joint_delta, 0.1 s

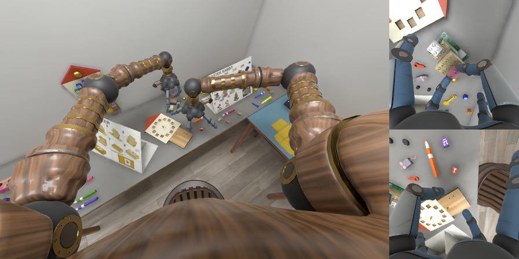R joints 38 80 -106 118 73 -81 -68, 551 -84 157, 0 0 -100, -87 50 0, 71, tips 0 -45 179, 146 0 158, 0 45 179, -146 0 157. L joints 8 79 -100 49 88 -75 -67, 849 28 115, 0 1 -100, 32 95 1, 32, tips 0 25 177, 115 0 177, 0 -26 177, -116 0 177. Torso joints 390. Base. Camera 105 -13 857, 48 -9 -87, -18 -98 0

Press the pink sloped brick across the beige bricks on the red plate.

R527502490534492500507500t500500500i500500501m500499500r500500500 L511522487528516499525501t500500502i531500480m500501501r470500480 B500500500
